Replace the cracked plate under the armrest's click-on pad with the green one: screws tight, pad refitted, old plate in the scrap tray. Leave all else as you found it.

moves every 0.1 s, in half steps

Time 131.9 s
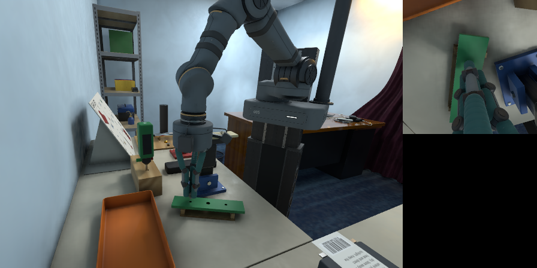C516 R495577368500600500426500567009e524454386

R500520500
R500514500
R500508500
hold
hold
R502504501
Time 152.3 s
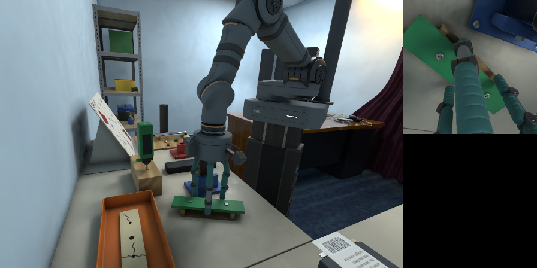C516 R508583370500600500507500600077e532457385

R500500500
R500500500500500500460
R500500500500500500460
R500500500500500500460
R500500500500500500460
R500500500500500500460
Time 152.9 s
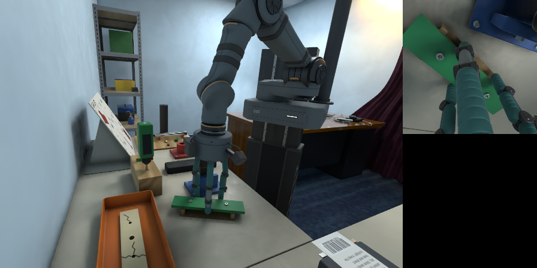C516 R508583370500600500507500600066e532457385

R500500500500500500490
R500500500500500500490
R500500500500500500490
hold
hold
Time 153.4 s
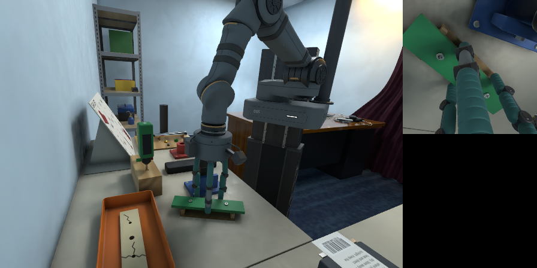C516 R508583370500600500507500600065e532457385

hold
hold
R500478500500498500500
R500454500500494500500
R501426503500488500500
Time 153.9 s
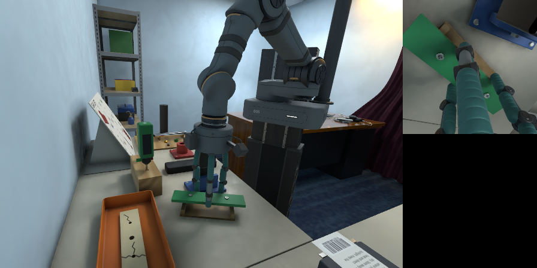C516 R508576370500600500504500600065e533453386

R502408505500484500500
R500400506500482500500
R500400511501482498500
R499400519501482498500
R497402525501482498500
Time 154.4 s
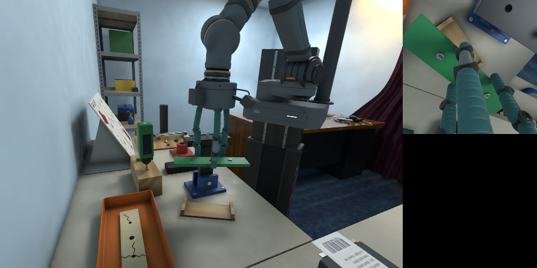C516 R508551372499600500488500599065e544436395

R496408537501482498500
R495416552501482498500
R494434569501482498500
R493454583501482498500
R493480583503482499500
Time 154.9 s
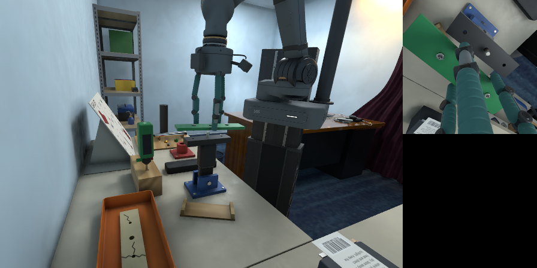C516 R506531391499600499470501595065e553425408

R494500575503482499500
R496520548503486499500
R498532523502490501500
R500522506502494501500e493510497
R500506500e501508498
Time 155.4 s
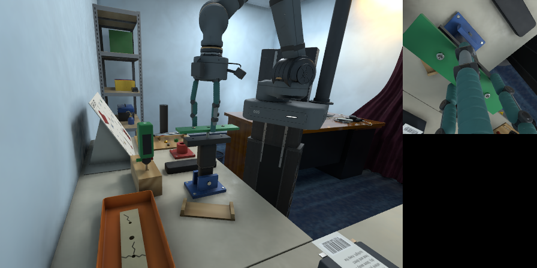C516 R505536399500600500460500592065e551426411

hold
hold
hold
hold
R500508500498498499500
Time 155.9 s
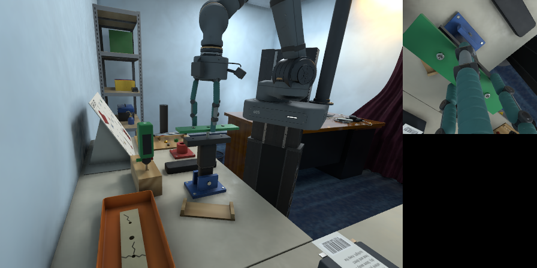C516 R505536399500600500460500592065e551426411

R499516502
R499518502
R500514500
hold
hold
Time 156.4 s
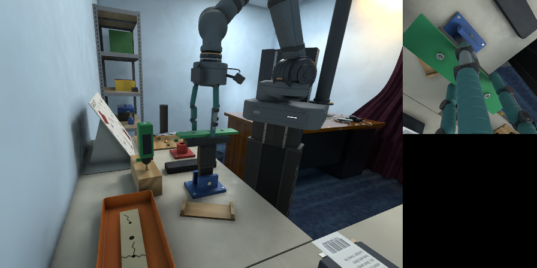C516 R505539400500600500459500591065e549427411

hold
hold
R500512500
R500524500500500500513
R500518500
R500508500
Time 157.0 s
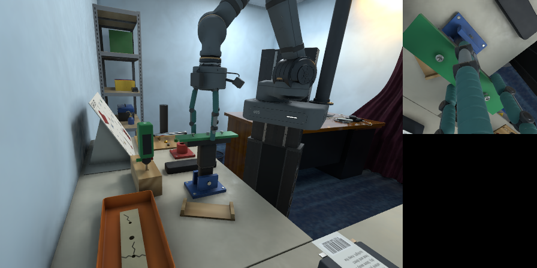C516 R505542400500600500459500591071e547428410

R500500500
hold
hold
R500480500500504500508
R500458500500508500500
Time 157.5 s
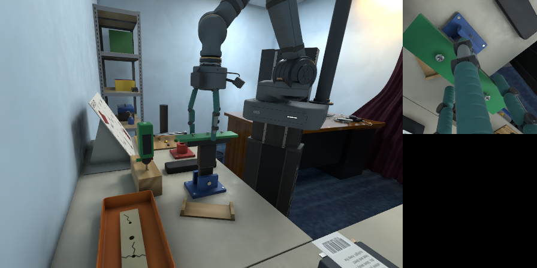C516 R505541399500600500460500592078e548427411

R494452500500520500500
R487458499500530500500
R479466498501536498500
R471470497501536498500
R465476495500536500500
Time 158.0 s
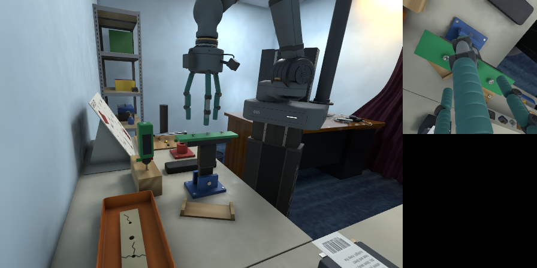C516 R501530399500600500487500599086e550426412

R461482495500536500500
R459486495500536500500
R457490494500536500500
R457494496500536500500
R457496496500536500500
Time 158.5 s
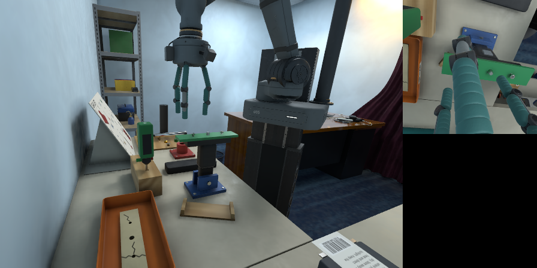C516 R489526398501600500522500598086e541428411

R457498496499534502500
R457498494499534502500
R457500494500536500500
R457500496500536500500
R457500496499536502500
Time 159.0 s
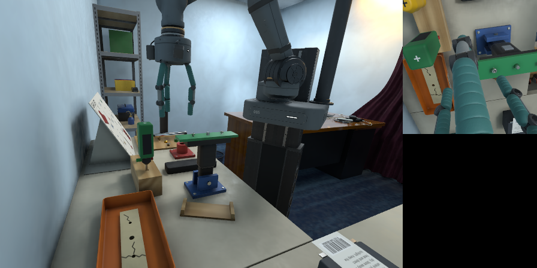C516 R477526396501600500554499584086e531432410

R457500494499536502500
R457502496499534502500
R457502496500534500500
R457502496500536500500
R457504494499536502500
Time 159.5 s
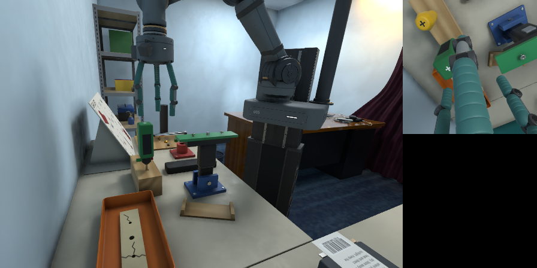C516 R465526395501600500579499561086e520437409

R465510495499530502500
R475514497500522500500
R486512499500512500500
hold
hold
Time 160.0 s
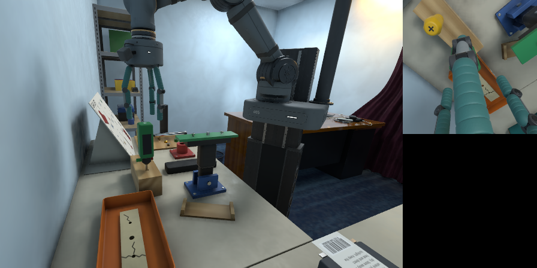C516 R459529394501600500589499546086e515441408

hold
R498522499501500503500
R496546500501502503500
R498562499501502503500
R500570500
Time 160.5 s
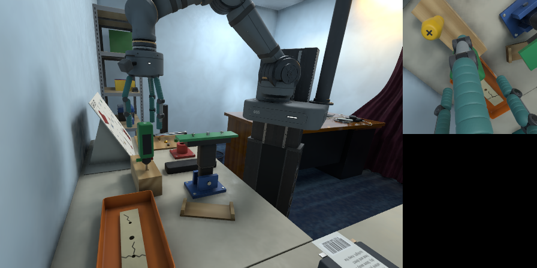C516 R459537394500600500589500545086e514443407

R500574500e488536491
R499572502
R500572500
R500570500500500500493
R499556502
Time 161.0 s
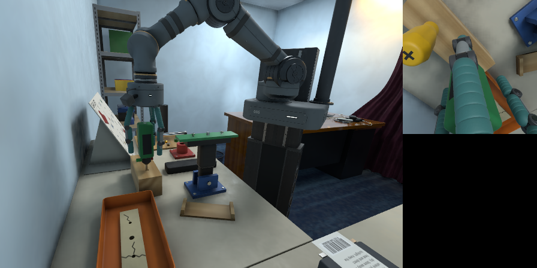C516 R459557394500600501589500545084e509453405

R498540499499500502500
R500520500
hold
hold
R498500499500500500477
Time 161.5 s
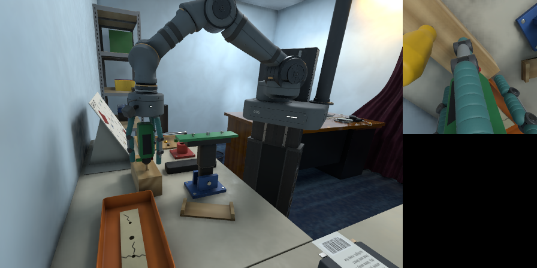C516 R459563394499600500589501545079e508456405

R500500500
hold
hold
hold
hold
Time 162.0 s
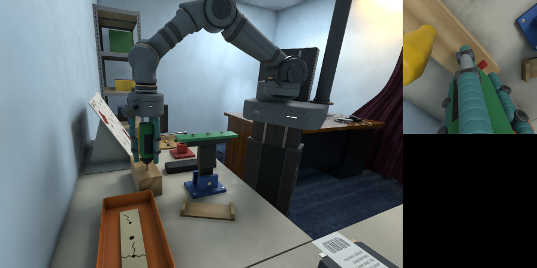C516 R459563394499600500589501545056e508456405

hold
hold
R501500498497500503500
R501500498494500504460
R503500499497500503460
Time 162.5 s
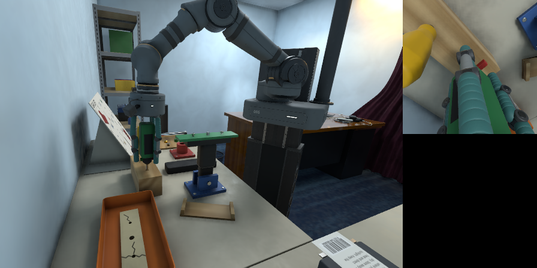C516 R459563394497600498589503545054e509455406

R503500499499500502460
R500500500500500500460
R500500500500500500490
R500500500500500500490
R500500500500500500490
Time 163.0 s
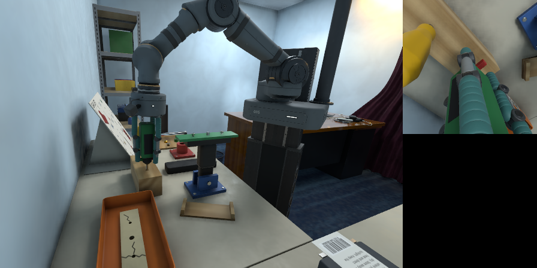C516 R459563394497600498589504545049e510455406

hold
hold
hold
R500472500
R500442500
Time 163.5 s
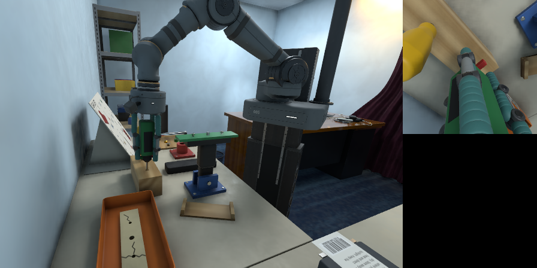C516 R459559394497600498589504545048e510454406

R502416501
R502404501
R501414498
R500434500
R500464500499500497500
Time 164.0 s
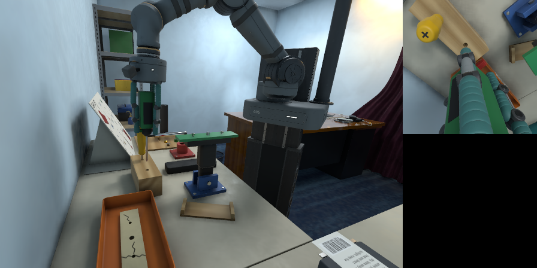C516 R459538394496600498589504545048e516443408

R500488500
hold
hold
R504466501502500501500
R508432501
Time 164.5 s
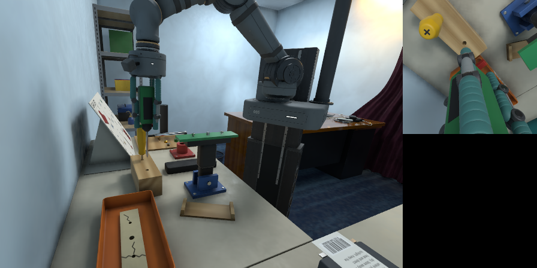C516 R460533394497600498589503545048e517442408

R520412499
R535410499503502499500
R553418497
R571430496503500499500
R585444497
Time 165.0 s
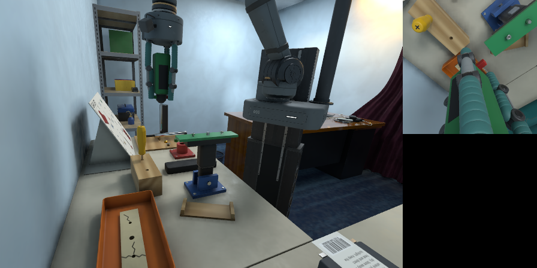C516 R473512393496600499589504545048e530431409

R594458496503500497500
R594470496
R585480497503500497500
R563494499503500497500
R537506499
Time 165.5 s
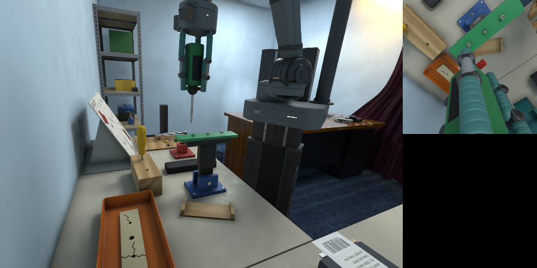C516 R494506393497600501590502544048e551425411

R513508501
R502502501
hold
hold
R502516501
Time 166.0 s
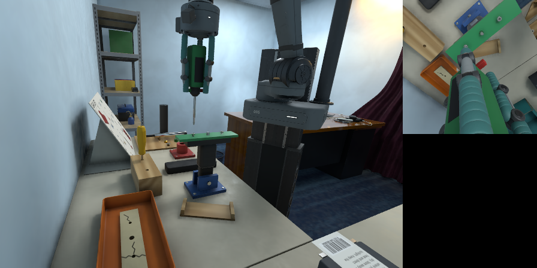C516 R495507393498600501590501544048e552425411

R500534500
R500532500
R500522500
R501518503
R501516503
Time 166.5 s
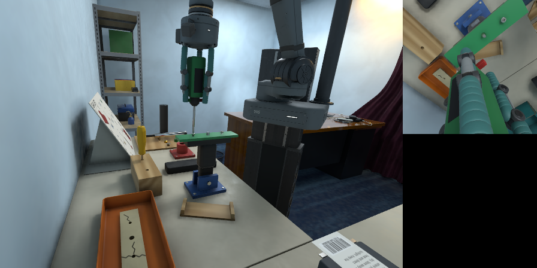C516 R495514393498600500589502545048e551425410

R501518503
hold
hold
hold
R499518502
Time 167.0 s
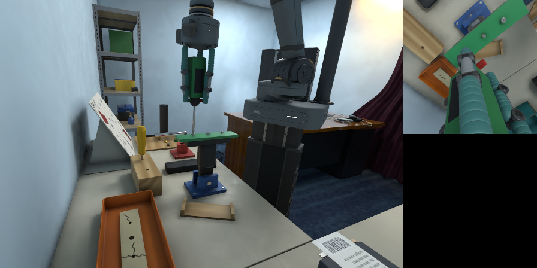C516 R495514393497600500589502545048e551425410

hold
R499520502
hold
hold
R499520502
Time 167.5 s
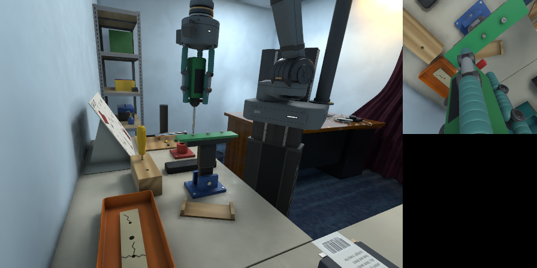C516 R495514393497600500589502545048e551425410

hold
R499520502
R499520502
R499522502
hold
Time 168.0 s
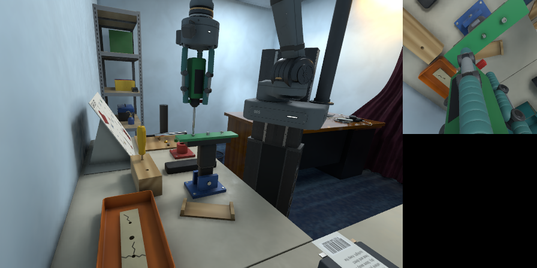C516 R495515393497600500589502545048e551425410

hold
hold
hold
hold
hold
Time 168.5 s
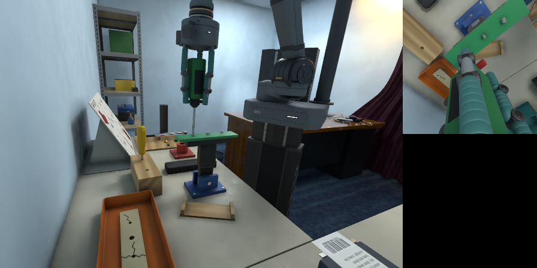C516 R495515393497600500589502545048e551425410

hold
hold
hold
hold
hold
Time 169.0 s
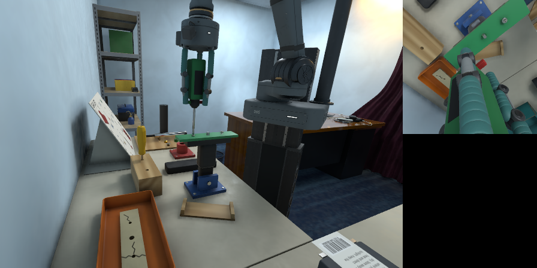C516 R495515393498600500589502545048e551425410

hold
hold
hold
hold
hold
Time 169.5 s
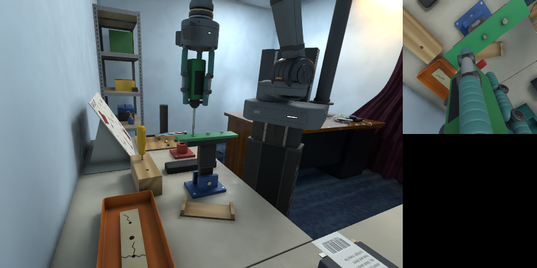C516 R495515393498600501588502547048e551425410

hold
hold
hold
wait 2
R499506502
R499498502503502499500
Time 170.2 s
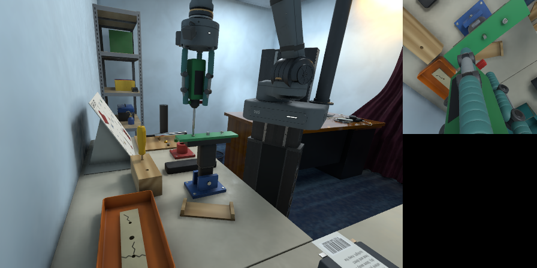C516 R495515393498600501589502546048e551425410

R499494502503498499500
R501488503501494498500
R503470503
R507458503
R520456508500502500500
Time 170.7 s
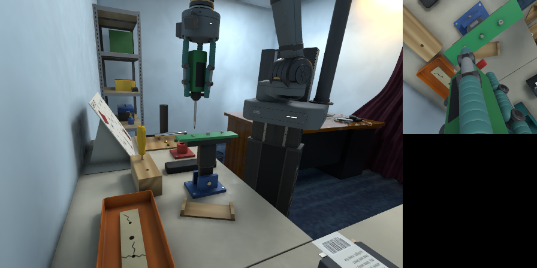C516 R496509393498600501588501548048e552425411

R539460515
R561472524500504500500
R576486532
R576496532503504499500
R566502528
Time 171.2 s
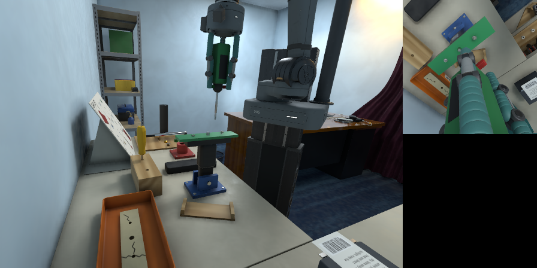C516 R512504400497600501589502546048e570422416

R544510519501502496500
R522516509501502498500
R507512503
hold
hold
hold
